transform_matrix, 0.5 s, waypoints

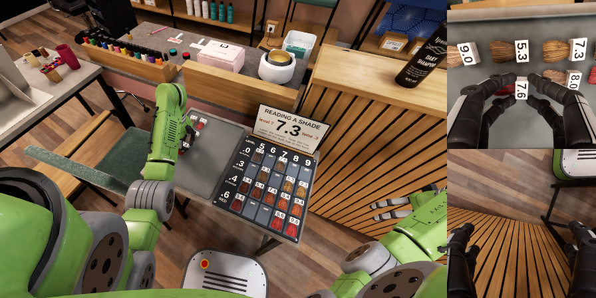R 357 -504 75, 0 0 -100, 0 100 0, 126, tips 18 -74 147, 18 74 147, -18 74 147, -18 -74 147. L 525 252 40, 0 0 -100, 95 -32 0, 14, tips 19 15 146, 18 -15 146, -18 -15 146, -18 15 146. Base. Head 10 56. Camera 103 12 693, 54 10 -83, 18 -98 0
right matrix: -1.000 0.001 -0.001 0.357 0.001 1.000 0.001 -0.504 0.001 0.001 -1.000 0.075; gripper: 0.126; thumb: 0.018 -0.074 0.147; index: 0.018 0.074 0.147; middle: -0.018 0.074 0.147; ring: -0.018 -0.074 0.147
left matrix: 0.320 0.948 0.001 0.525 0.947 -0.320 0.003 0.252 0.004 0.000 -1.000 0.040; gripper: 0.014; thumb: 0.019 0.015 0.146; index: 0.018 -0.015 0.146; middle: -0.018 -0.015 0.146; ring: -0.018 0.015 0.146
base: 0.000 0.000 0.000
head: 0.181 0.982

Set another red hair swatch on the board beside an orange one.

right matrix: -1.000 0.001 0.000 0.357 0.001 1.000 0.001 -0.504 0.000 0.001 -1.000 0.075
left matrix: 0.320 0.947 0.000 0.470 0.947 -0.320 0.003 0.161 0.003 -0.001 -1.000 0.060; gripper: 0.000; thumb: 0.019 0.014 0.147; index: 0.018 -0.012 0.145; middle: -0.018 -0.013 0.146; ring: -0.018 0.013 0.146
